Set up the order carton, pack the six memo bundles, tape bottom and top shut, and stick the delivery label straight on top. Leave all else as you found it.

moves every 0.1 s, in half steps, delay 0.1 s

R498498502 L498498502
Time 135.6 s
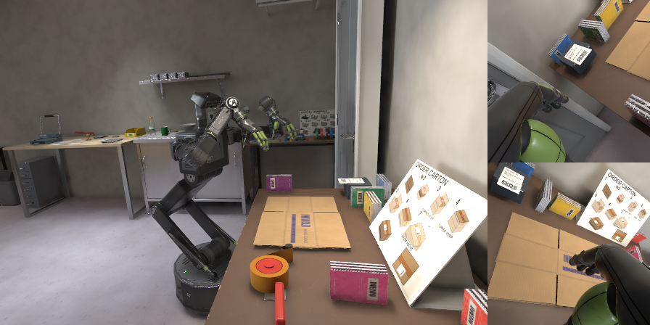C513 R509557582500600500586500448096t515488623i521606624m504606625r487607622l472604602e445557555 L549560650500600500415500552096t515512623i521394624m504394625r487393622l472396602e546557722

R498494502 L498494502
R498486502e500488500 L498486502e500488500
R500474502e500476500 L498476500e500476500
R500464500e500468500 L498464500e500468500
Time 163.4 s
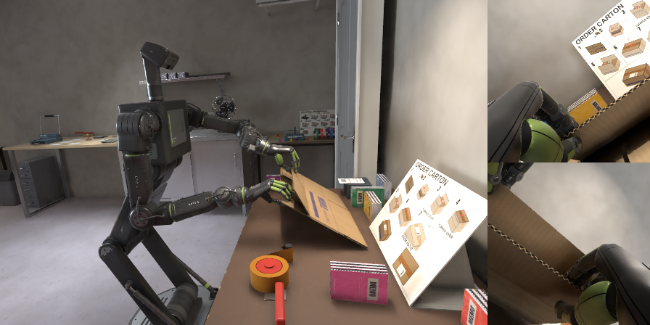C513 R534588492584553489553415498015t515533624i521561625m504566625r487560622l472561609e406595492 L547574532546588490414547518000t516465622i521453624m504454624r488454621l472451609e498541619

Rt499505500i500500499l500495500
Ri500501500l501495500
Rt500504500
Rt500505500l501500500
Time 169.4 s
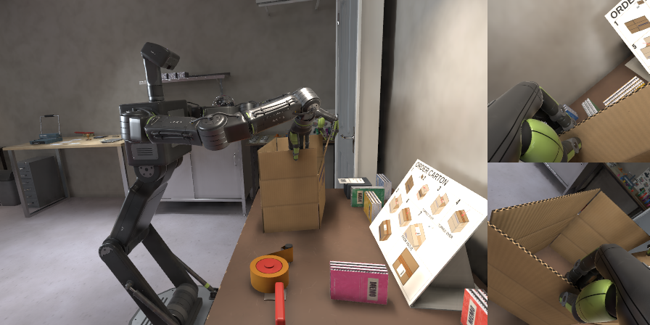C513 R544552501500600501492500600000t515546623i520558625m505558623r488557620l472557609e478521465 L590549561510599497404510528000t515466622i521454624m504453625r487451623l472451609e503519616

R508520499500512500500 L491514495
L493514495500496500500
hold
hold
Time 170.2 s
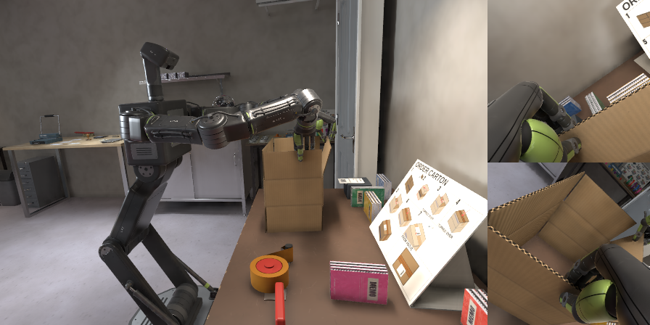C513 R548552500501600501502499600000t514546623i520557624m505558623r488558621l472558609e479521465 L588550561510599498402510516000t515466622i521454624m504453625r487451623l472451609e503519616

Rt499497500i496503500m500503500r500504500l500504500 Lt500503500i500496501m500497500r500497500l500497500
R498518500t499496500i499505500m500505500r500506500l500506500 L495506493500500500500t500505500i500495500m500495500r500495500l501496500
Rt500482500i499513500m500514501r500512501l498512500 Lt500515501i500481501m500476501r501481499l502477500
Rt500483501i500514500m499512502r500508501l500509500 Lt500516501i500478500m500481499r501484499l502480500
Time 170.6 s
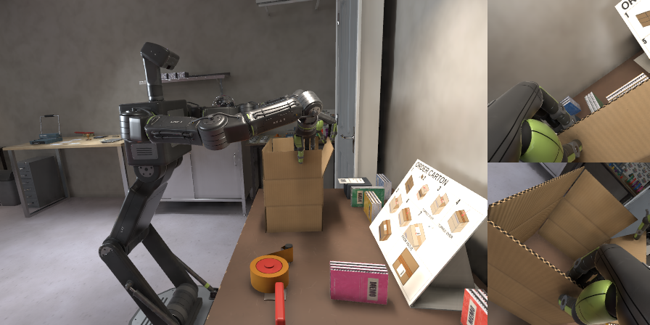C513 R548555500500600501503499600004t515542623i521561625m505561623r488561620l472561609e478522465 L589551560510599498402510517004t515469623i521450625m504450625r486448623l471448610e503520616

Ri500509500m499505501l501507500 Lt500508501i500484500m500486499r501490499l501488499
Ri501499501m499498501 Lt500497501i500495500m500497499r501495499l501496499
Lt500493501
Ri500496500l500501500
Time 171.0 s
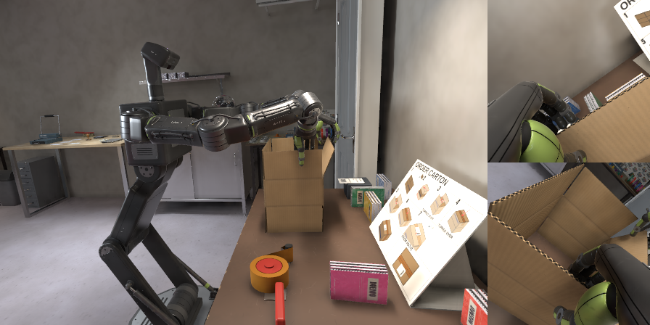C513 R548555500500600500503500600031t515526624i521573625m504570625r488569621l473571609e478522465 L588551560510599498402510517035t515481624i521430625m504431625r487433622l472431609e503520616

Lr500499500
hold
hold
hold
hold
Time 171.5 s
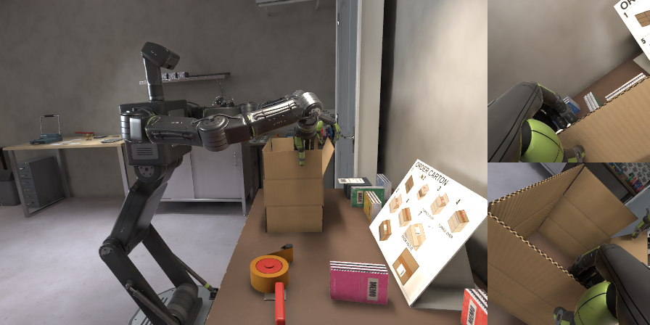C513 R548555500500600500503500600029t515525624i521569625m504569625r488569621l473571609e478522465 L588552560510599498402510517029t515475625i521432626m504431625r488431622l473429609e503520616

hold
R494498501 L496498501
hold
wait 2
R496482501 L496468499
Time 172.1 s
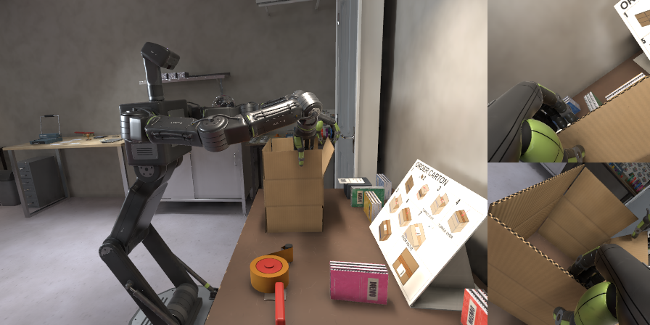C513 R548555500500600500503500600029t515525624i521569625m504569625r488569621l473571609e478522465 L588552560510599498402510516029t515475625i521432626m504431625r488431622l473429609e503520617

R498466502 L496436499
R496460501 L496420499
R496462499 L494418501
R496460499 L496412499
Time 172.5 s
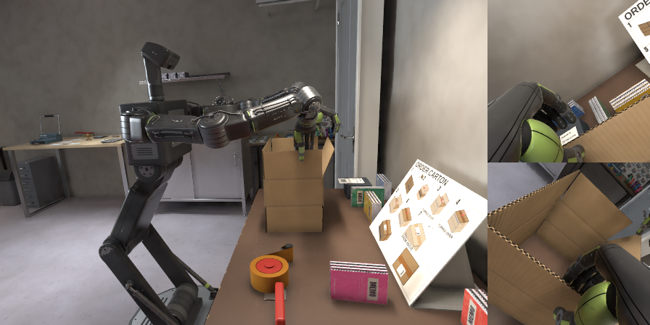C513 R548550500500600500503500600029t515525624i521569625m504569625r488569621l473571609e479519465 L588541560510599498402510517029t515475625i521432626m504431625r488431622l473429609e503515615

R496462501 L498408500
R496462501 L496404499
R496464499 L496408501
R496476501 L496442501
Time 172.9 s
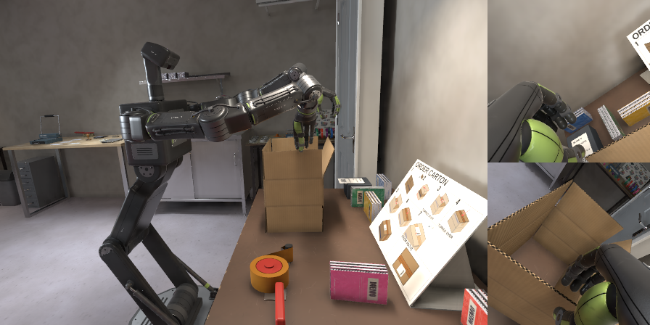C513 R548542500500600501503499600029t515525624i521569625m504569625r488569621l473571609e479514467 L588521560510599498402510516029t515475625i521432626m504431625r488431622l473429609e502503609

hold
hold
L498500502
hold
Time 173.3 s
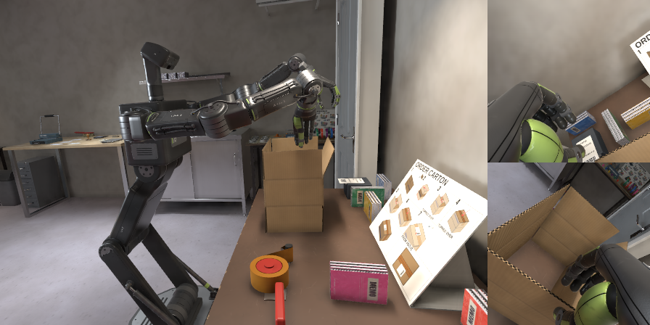C513 R548539500500600500503500600029t515525624i521569625m504569625r488569621l473571609e480513468 L588514560510599498402510516029t515475625i521432626m504431625r488431622l473429609e501499606

hold
B502498495
B507493481
B513487464
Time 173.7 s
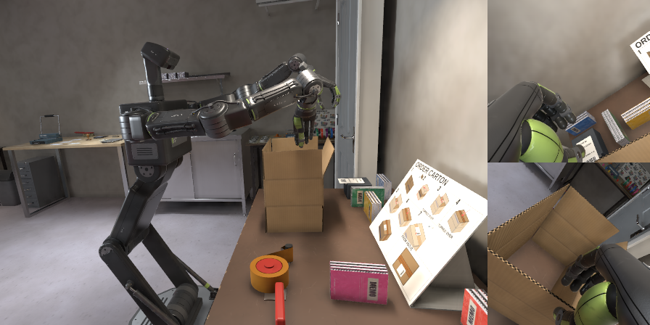C513 R547539499500600500503500600029t515525624i521569625m504569625r488569621l473571609e480513467 L588514559510599498402510517029t515475625i521432626m504431625r488431622l473429609e502499605

B516483454
B515483456
B511488469
hold
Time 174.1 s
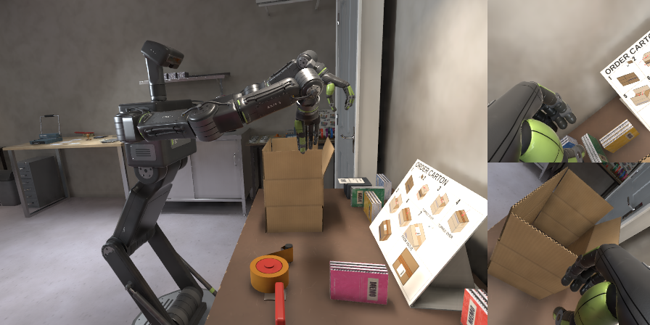C513 R545540474500600501515499599029t515525624i521569625m504569625r488569621l473571609e473513452 L593515528510600497405510529029t515475625i521432626m504431625r488431622l473429609e512499585

hold
hold
hold
hold
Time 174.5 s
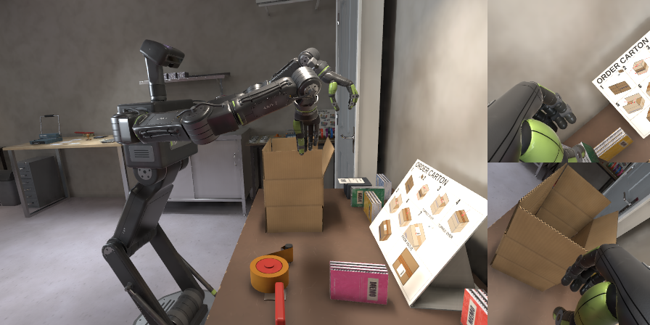C513 R544538470500600500518499598029t515525624i521569625m504569625r488569621l473571609e472513448 L592514524510599497405511531029t515475625i521432626m504431625r488431622l473429609e514499584

hold
hold
hold
hold
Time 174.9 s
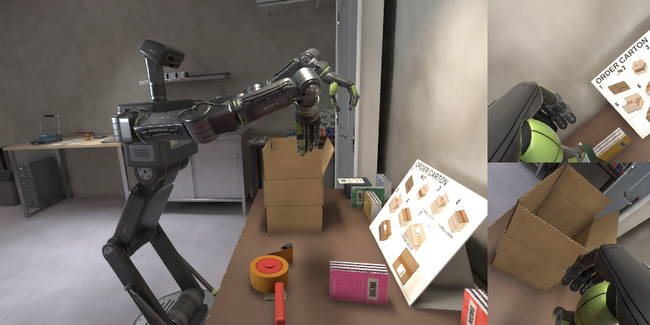C513 R544539470500600501517499598029t515525624i521569625m504569625r488569621l473571609e472513449 L593514523510599497405510531029t515475625i521432626m504431625r488431622l473429609e514499582

hold
R489498509502506498500t500491500i500509500m500509500r500509500l500509500 L479508537500514500500t500508500i500492500m500492500r500492500l500492500
R481498509504512499500t500479500i500521500m500519500r500519501l500520499 L462520567500526500500t500519500i500480500m500481500r500485501l500481500
R476496513504514499500t500469500i500531500m500528500r500530500l498528495 L455524589498532500500t500530500i500469500m500475502r500475501l499475497
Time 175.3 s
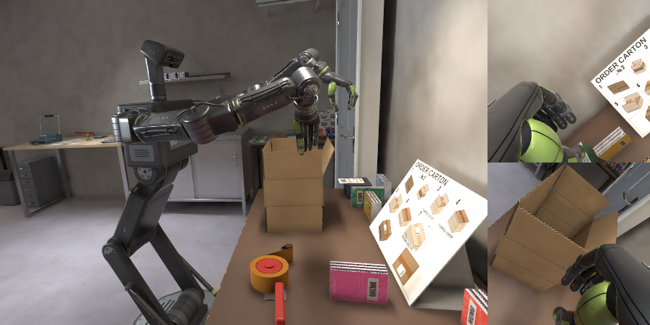C513 R543539471501600501519499598031t515524624i521570625m504570625r488570621l473573609e471514447 L591515526510599497407510535031t515476625i521430626m504430625r488429622l473427609e515501587

R476494515506514497500t501472499i500526499m500527500r500526501l500523493 L451522590498534500500t501530498i500474499m500471500r500475501l500479494
R474496513506514497500t501481498i500515499m500520499r500519499l500513494 L449524592498536500500i500485499m500479500r500480499l500486493
R474496513506514499500i500508498r500510499l500506497 L449524588498536500500t500509498i500492498r500487498l500490495
R476496511506516499500t500496499i500504499 L451524588500536500500m500496499r500493499l499493497
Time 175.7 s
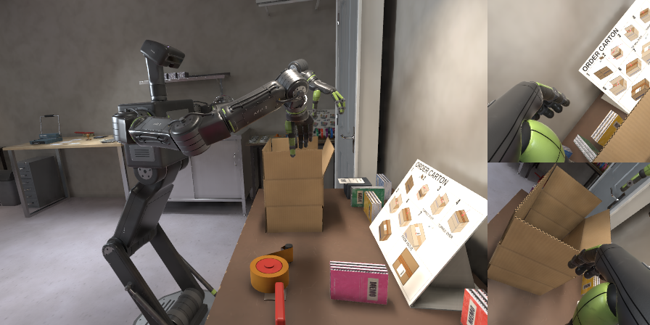C513 R539538474503600505529495595095t515492624i521602625m504602626r488602623l472602604e465520439 L581520545510599493418512556096t515509624i521399625m504398626r488401623l473403606e514512613

R476498511506516499500m500502500 L453526588500536500500e464530586
R476500511506514499500 L451526588500534502500l500498499e458526581
R478502511506512497500 L451524588500534502500e458524571
R481504509504510499500 L451524588498536500500e454518568
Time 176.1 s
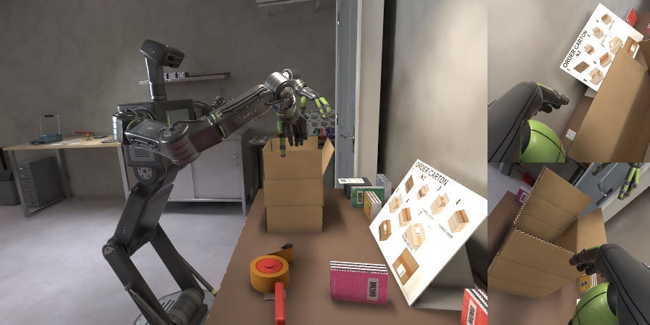C513 R534538477504600508540491591096t515488623i521606624m504607625r488607622l472604602e459524433 L571526564508599490435513575096t515512623i521397625m504394625r488393622l472396602e506519633

R483508510504510499500 L451524588498536500500
R484512510504508499500 L452524586500534500500
R487518508502506498500 L452524586500534500500
R491522507502504498500 L455528581500534500500
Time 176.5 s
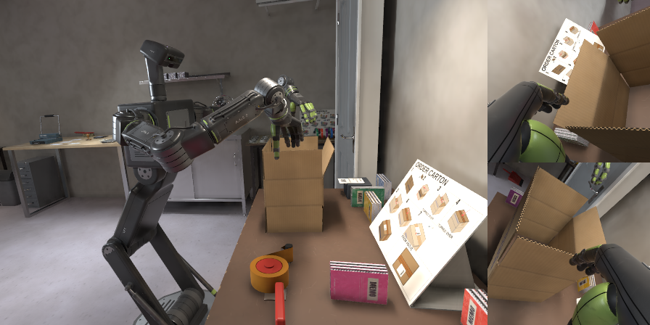C513 R531540479506599511547487587096t515487623i521606624m504607625r488607622l472604602e455528429 L561532583506599488457514589096t515512623i521397625m504394625r488393622l472395602e495523648

R493526507502504500500 L458532573500532502500
R495528505 L466540556500524502500
R495532505 L475550535500518500500
R497534506 L482564512500510500500
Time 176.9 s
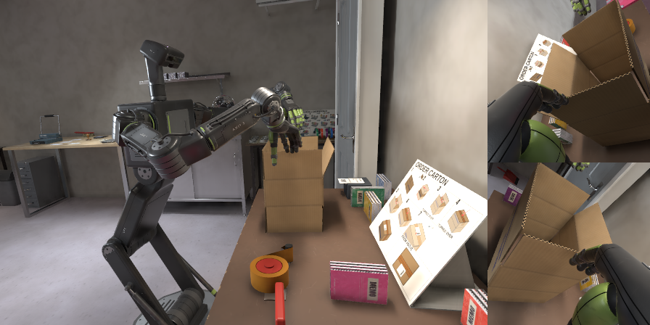C513 R530545481507599512549486586096t515488623i521606624m504607625r488607622l472604602e453531428 L553539597504599486476514596096t515512623i521397625m504394625r488393622l472395602e485524656

R497534506e494512499 L489570494500504500500
R497522504 L493550491
hold
L498498500
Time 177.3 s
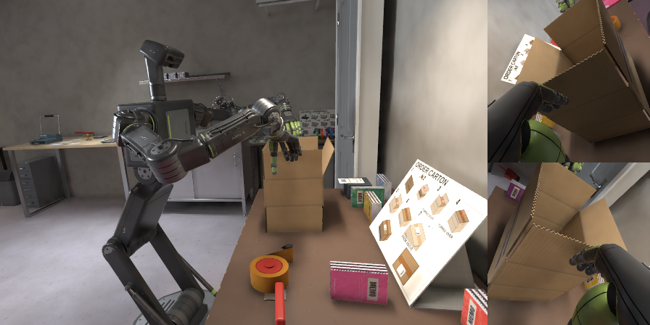C513 R530553482507599512549486586096t515488623i521606624m504607625r488607622l472604602e451534428 L550554599503599486483514597096t515512623i521397625m504394625r488393622l472395602e481526659

hold
hold
hold
R498498498 L497498495
R499498494 L499496494
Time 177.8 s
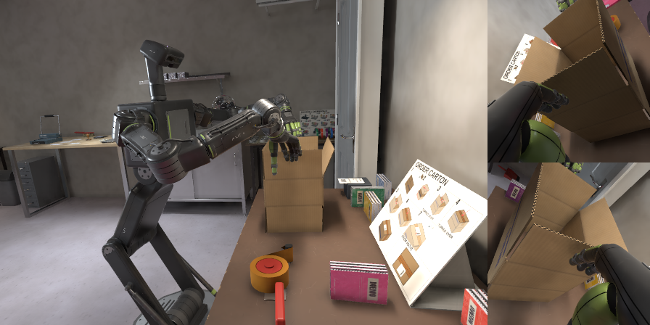C513 R530553482507599512549486586096t515488623i521606624m504607625r488607622l472604602e451534428 L551554600503599486483515597096t515512623i521397625m504394625r488393622l472395602e481526659

hold
hold
L496498497
hold
hold
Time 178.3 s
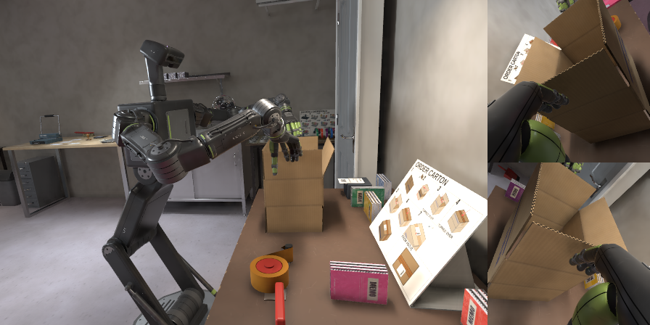C513 R530553482507599512549486586096t515488623i521606624m504607625r488607622l472604602e451534428 L551554599503599486483515597096t515512623i521397625m504394625r488393622l472395602e481526659

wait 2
R502502527 L492500473
R507506551 L487504446
R508506562 L486506438
R510506562 L486506438
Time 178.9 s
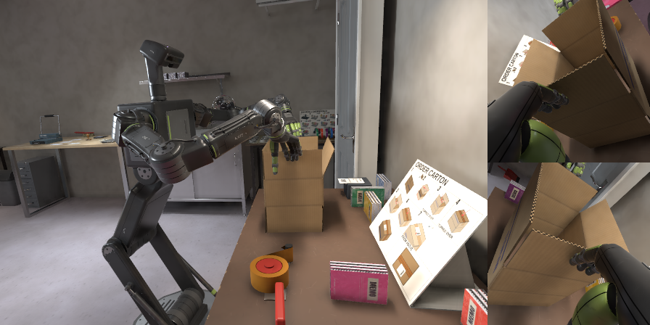C513 R531554487507599512549486586096t515488623i521606624m504607625r488607622l472604602e454535430 L550554593503599486483514597096t515512623i521397625m504394625r488393622l472395602e483527658

R508514560500498498500 L488514438500504500500
R508526556500494500500 L490524440500506500500i502492498
R510538548498492502500i501506498 L491536446502508500500i502491497e523516477
R510546542496492501500i502507497 L492546454506510501500i503489496e521516477
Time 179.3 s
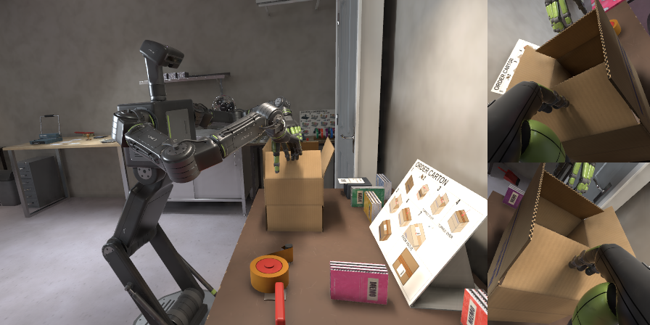C513 R533557500507599512548486587096t515488623i520601625m504607625r488607622l472604602e459537436 L548558581503599486484514598096t515512623i519401626m504394625r488393622l472395602e487531654

R508554529492490503500i501508497 L495552465510512501500i503489496
R505560519489488505500i501508497 L499560476512512502500
R503566505483486508500i500502500 L503564490518514500500i500499500
R503566492479484509500i500498501 L506564503522516501500i499504502
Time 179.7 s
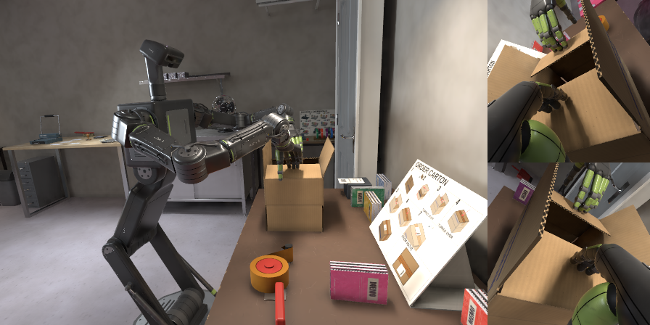C513 R536568507504600508541491591096t515488623i521608623m504606625r488607622l472604602e464540443 L548568574501600491492509599096t515512623i522390622m503394625r488393622l472395602e491535649

R503560478474484511500m501500501 L510558517526516502500m501500501
R499552465472484510500i500497501 L512550530530516500500
R496540455470484510500 L511538538533516498500
R496530453468486510500m501498501 L511528540533514498500
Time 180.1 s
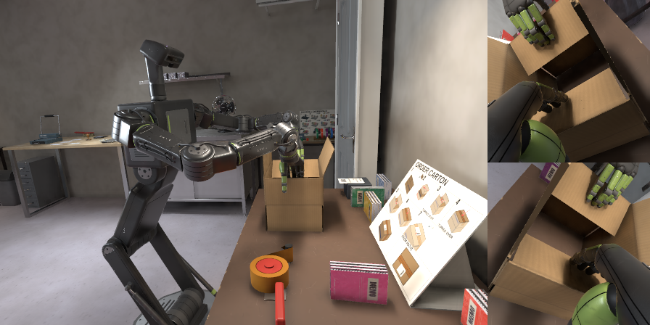C513 R537580503498600491531509595096t515488623i521606624m504608625r488607621l472604602e468539448 L550580577501600508504491600096t515512623i521393624m505392625r488393622l472395602e495537643

R496516467479492507500m501497501 L506516527522508499500
Rm500496501r499498501 Li499501501m500503501
Lm499503501
R495500495498500500500 Li499502501
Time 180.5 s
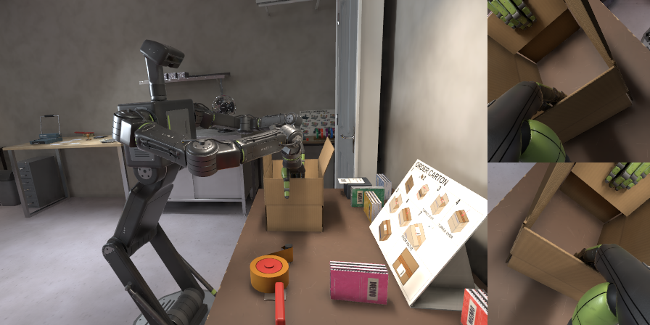C513 R537584496494597478524523594096t515488623i521607624m505608625r488608621l472604602e470537451 L552584583502597523511477597096t515512623i521393624m505392625r488393622l472395602e498537641

Rm500496501 Li500502501m499503501
Lm500504501
Rr500498500
Lm500504500
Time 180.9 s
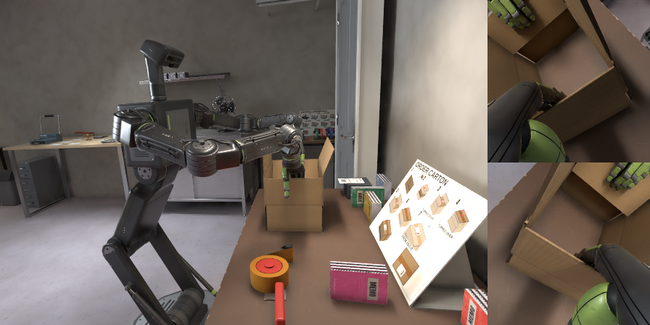C513 R536584496495597477523523594096t515488623i521606624m504607625r487607622l472604602e470537450 L552584583502597523511477597096t515512623i521394624m504393626r488393622l472395602e498537641

hold
R498498500502502500500m500496500r501498501 L496498497498498500500t500491501i500501500m500502500r500505500l500504502
R498490516513506496500e497502494 L491488481486492500500i500501500m500501500
R498478532523512493500 L485474466474486500500t500492501i500499500
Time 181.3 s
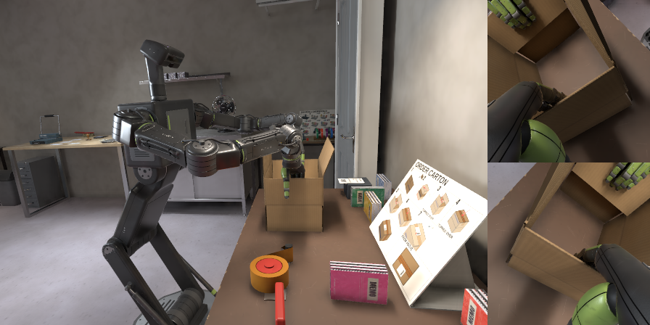C513 R537584496495597477523523594096t515488623i521606624m504607625r487607621l472604602e470537450 L552584583502597523511477597096t515512623i521394624m504394625r488393622l472395602e497537641

R495460536527516492500r500499500 L481456463467484502500t500494500m500499500r500498500e483496522
R493446533530516490500 L482438467467482502500t500494500
R493434521526516489500r500501500 L484422482474484500500
R493422509521514493500 L489412494482488500500t500494500l500496498
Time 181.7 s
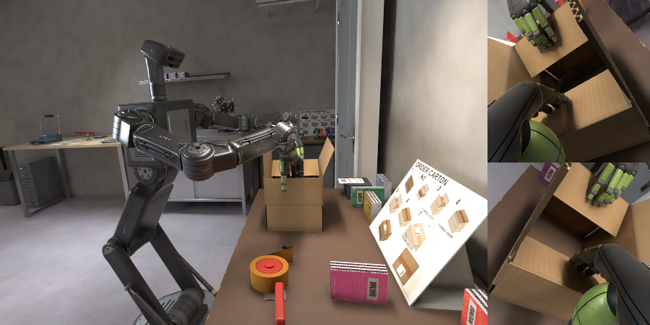C513 R537578504498600494533506594096t515488623i521606624m504605625r488605622l472604602e467539446 L549578576500600504501496600091t515501624i521396625m504393625r488396622l472399604e494536645

R492410497513510496500m500501500 L493400505488488498500t500492500m500501500
R491404489506508497500m500503500 L496398512494490499500t500491500
R487406490504508499500 L505406507496488499500t500487500
R481414493502508498500e502456486 L517418496498486502500t500486500
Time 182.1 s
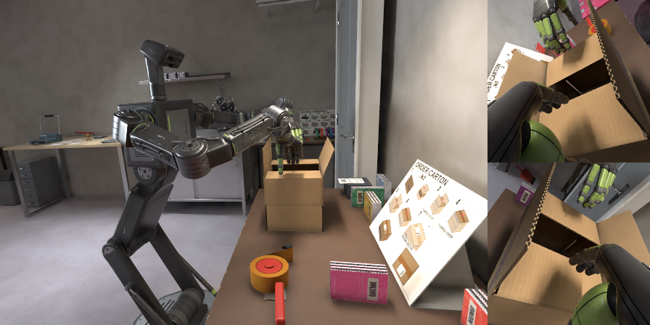C513 R535558506504600507542492590096t515488623i521606624m504604625r488607622l472604602e465535442 L548555575501600491490509599082t515491624i521396625m504394625r488394622l472395602e492531649

R471428504502506500500e498462486 L529436480500482502500t500487500e530478472
R461442517502504500500 L543456464500476500500t500488500
R449456533500502500500 L559474450500470500500t500490500
R437472544 L569488437500468500500t500492500
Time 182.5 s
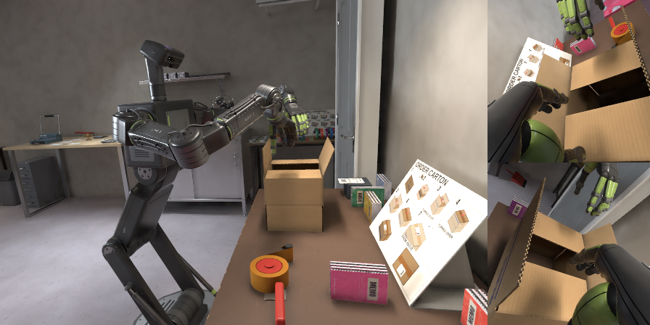C513 R531544506505600509546490588096t515488623i521606624m504606625r488607622l472604602e464527438 L553542573502599490479510597068t515478624i521396625m504394625r488394622l472395602e498526644

R428484555 L576496432502466500500t500494500
R423492558500500502500 L576500430502464498500t500496500
R419494561498500502500 L577500428502464498500
R421494562 L577500428502464498500t500498500
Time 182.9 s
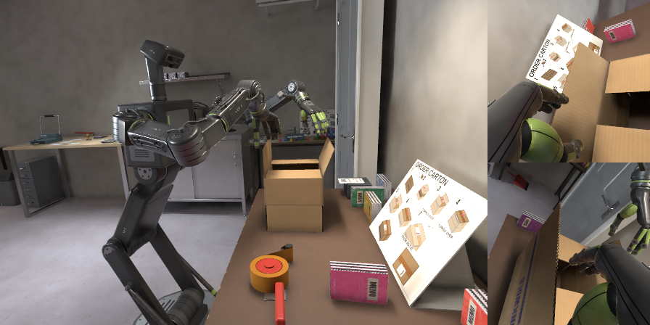C513 R517539517505600508546491588096t515488623i521606624m504606625r488607622l472604602e464526438 L569540559503600492455509589058t515468624i521396625m504394625r488394622l472395602e508524628

R420494564500500502500e514482514 L579500428502464498500t500498500
R428494557e516480518 L572502435502468498500t499500500
R457494532e512494516 L540500461500482498500t500499500
R483496510 L510498485t500499500
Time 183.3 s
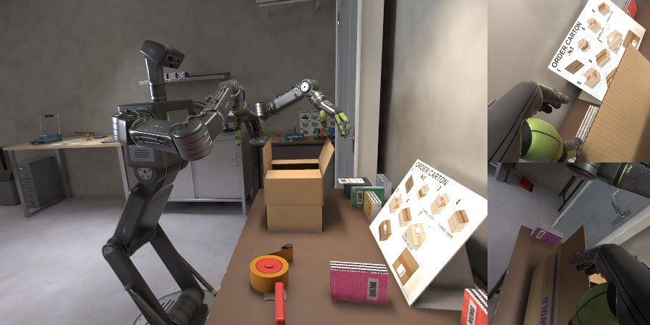C513 R499538532504600506547493588096t515488623i521606624m504606625r488607622l472604602e466522441 L589541543504600495431507572056t515466624i521396625m504394625r488394622l472395602e515520608

R496500501 L498502502500498498500
L498498502t500499500
Lt500499500
R498498498 Lt500499500
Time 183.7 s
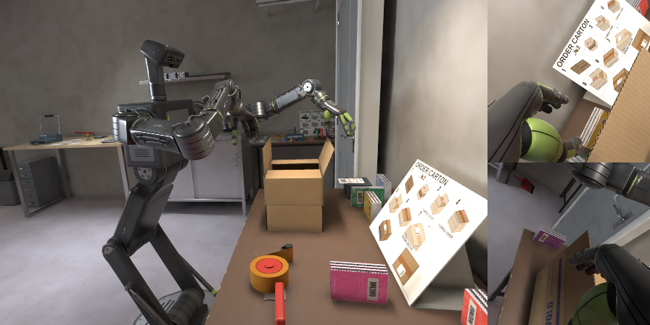C513 R497538533504600506547493588096t515488623i521606624m504606625r488607622l472604602e467523442 L590541541505600495429507570055t515465624i521396625m504394625r488394622l472395602e515519606

Lt500499500
Lt500499500
Lt500499500
Lt500499500
Lt500500499i500502501m500502500
L496498499t501486494i500510503m500506501r500502501l500501501
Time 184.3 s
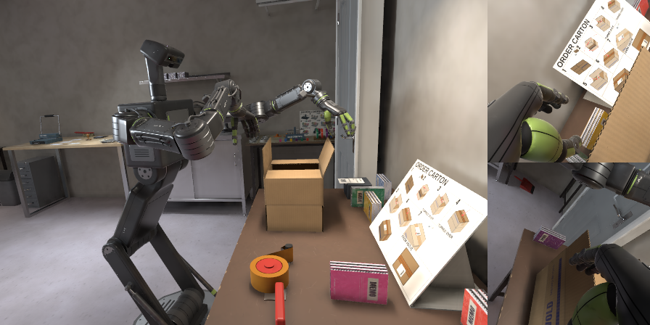C513 R497538533503600507547493588096t515488623i521606624m504606625r488607622l472604602e467523442 L590541541505600495429507570053t515463624i521396625m504394625r488394622l472395602e516519606

Lt500499500i500505501m500505500r500505500l500504502
Lt500504501i500503500m500505500
Lt499508503i500498499m500504500l500504502
Lt500503501m500505500r500504500l500505503
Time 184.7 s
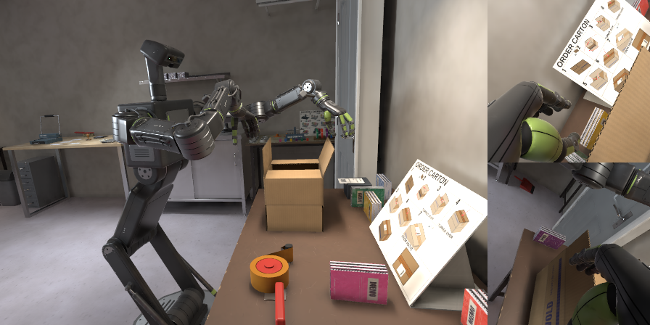C513 R497538533503600507547493588096t515488623i521606624m504606625r488607622l472604602e467523442 L590541541505600495429507570044t515461624i521405627m504400625r488399622l473402605e515519606

Lt500501500m500505500r500504500l499506503
Lt500499500m500505500r500504500
Lm500505500r500504500l500502501
Lt500500501i500491498m500505500r500504500l500508501
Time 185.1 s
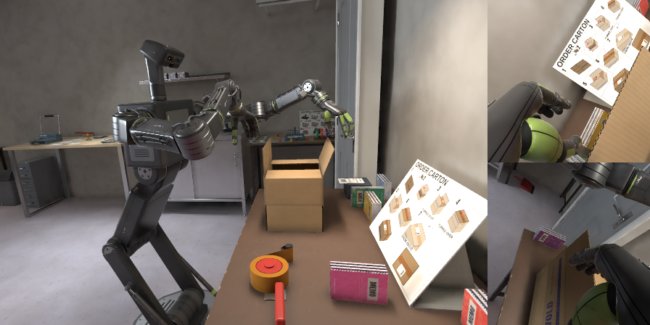C513 R497538533503600507547493588096t515488623i521606624m504606625r488607622l472604602e467523442 L590541541505600495429507570043t515463624i521405627m504405625r488403622l472407608e515519606

Lm500505500r500505500l500507501
Lt500504500m500505500r500504500
Lm500505500r500505500l500505500
R496502499 L496500499m500505500r500505500l500505500
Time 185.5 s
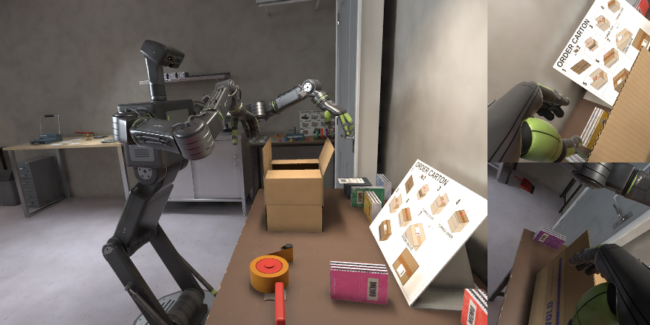C513 R497538533503600507547493588096t515488623i521606624m504606625r488607622l472604602e467523442 L590541541505600495429507570044t515464625i521399626m504412625r488409622l472415609e515519606

R497528508 L497526495t500503500m500505500r500505500
R500558516 L497558492t500503500m500505500r500505500l500505500
R503568519 L495568491t500503500m500505500r500505500l500505500
R508560515 L489558492t500504500m500505500r500505500l500505500e497526508
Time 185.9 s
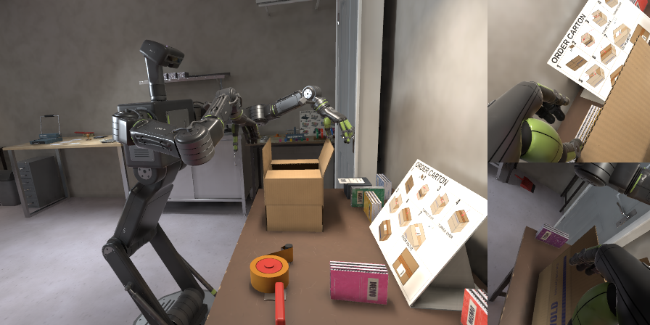C513 R497545535503600507547493588096t515488623i521606624m504606625r488607622l472604602e467527442 L590547540505600495429507570044t515467624i521398625m504417625r488414622l472420609e515523606

R521538507 L474530498t500504500m500505500r500505500l500505500
R537514497 L457496504m500505500r500505500l500505500
R546502490 L448482509t500503500m500505500r500505500l500505500
R548502488 L446482509m500505500r500505500l500505500
